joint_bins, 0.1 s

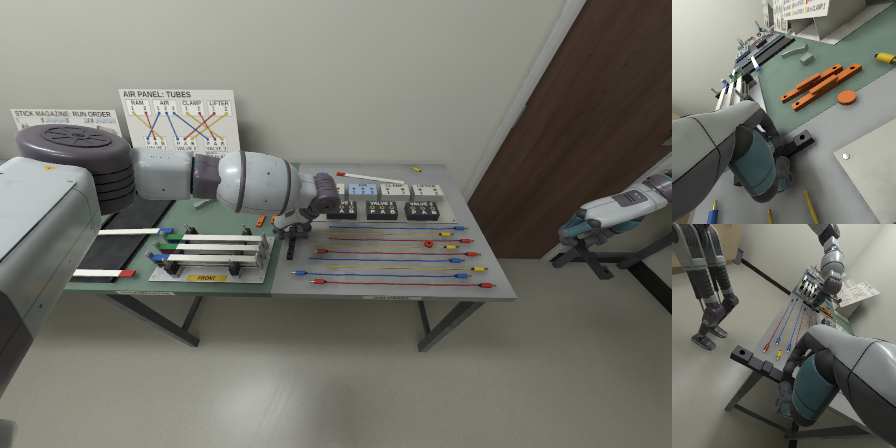R joints 92 86 -77 85 127 -83 -94, 546 -613 973, -1 0 -100, 4 100 0, 4, tips 25 40 133, 27 74 134, 9 56 79. L joints 108 27 -113 95 70 -100 161, 689 148 817, 0 0 -100, -2 -100 0, 3, tips 25 -41 132, 27 -76 133, 9 -54 83. Torso joints 476. Base. Head 0 48. Camera 197 0 1436, 67 0 -74, 0 -100 0

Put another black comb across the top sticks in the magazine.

128 128 128 128 128 128 128 0 128 128 128 128 128 128 128 128 128 128 128 128 128 128 128 128 1 128 128 128 128 129 128 128 127 128 128 128 128 128 128 128
